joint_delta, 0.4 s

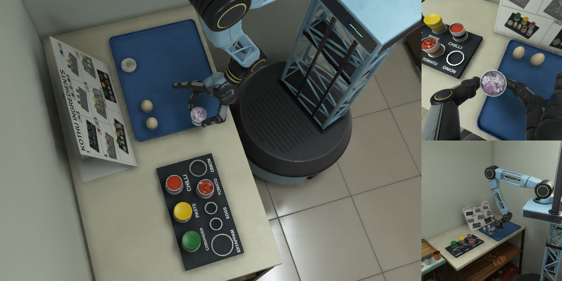R joints 2 74 -2 132 -5 -68 90, 569 -25 102, 67 1 -75, 2 -100 0, 47, tips 0 -34 176, 30 126 156, 0 37 179, -30 126 155. Torso joints 826. Camera 1029 518 1702, -25 -26 -93, -81 59 6

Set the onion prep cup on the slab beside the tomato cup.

R449482515431460589475485t500506498i500500500m500492499r500500501
